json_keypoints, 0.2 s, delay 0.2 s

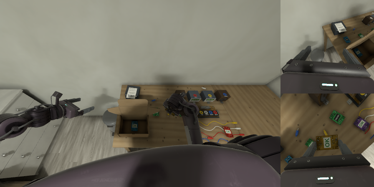R 387 -281 934, 19 -23 -95, -80 -60 -1, 74. L 476 267 1043, 59 -50 -64, -65 -76 0, 110. Base. Head -10 53. Camera 126 -11 1547, 59 -11 -80, -18 -98 0
{"right": {"points": [364.1, -253.1, 1048.8, 424.6, -252.7, 935.0, 349.3, -309.3, 933.8]}, "left": {"points": [405.5, 326.6, 1120.1, 433.4, 217.2, 1043.4, 518.0, 315.9, 1043.5]}, "base": [0.0, 0.0, 0.000], "head": [-0.179, 0.929]}

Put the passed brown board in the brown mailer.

{"right": {"points": [293.7, -181.5, 1056.5, 352.8, -171.1, 943.6, 298.0, -240.2, 943.0]}, "left": {"points": [405.6, 326.3, 1120.1, 433.5, 217.0, 1043.4, 518.0, 315.8, 1043.4]}}
